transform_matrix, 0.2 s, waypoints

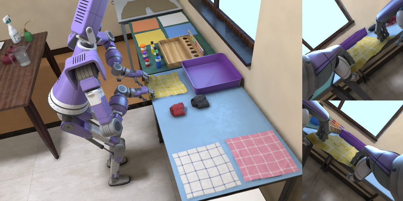R 372 -20 769, 40 7 -91, 90 15 41, 36, tips 15 22 124, 21 72 125, 4 72 125, -13 72 122. L 372 141 771, 40 -7 -91, -90 16 -41, 35, tips 15 -22 125, 21 -72 125, 4 -72 125, -13 -73 121. Base. Camera 278 -1318 1876, 6 75 -66, 97 -20 -13
right matrix: -0.171 0.900 0.401 0.372 0.985 0.155 0.071 -0.020 0.002 0.407 -0.913 0.769; gripper: 0.036; thumb: 0.015 0.022 0.124; index: 0.021 0.072 0.125; middle: 0.004 0.072 0.125; ring: -0.013 0.072 0.122
left matrix: -0.177 -0.899 0.401 0.372 -0.984 0.161 -0.072 0.141 0.000 -0.407 -0.913 0.771; gripper: 0.035; thumb: 0.015 -0.022 0.125; index: 0.021 -0.072 0.125; middle: 0.004 -0.072 0.125; ring: -0.013 -0.073 0.121
base: 0.000 0.000 0.000

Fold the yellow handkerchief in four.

right matrix: -0.171 0.900 0.401 0.383 0.985 0.155 0.071 -0.020 0.002 0.407 -0.913 0.771; thumb: 0.015 0.021 0.124; index: 0.021 0.072 0.126; ring: -0.013 0.071 0.122
left matrix: -0.177 -0.897 0.404 0.380 -0.984 0.161 -0.074 0.141 0.001 -0.411 -0.912 0.773
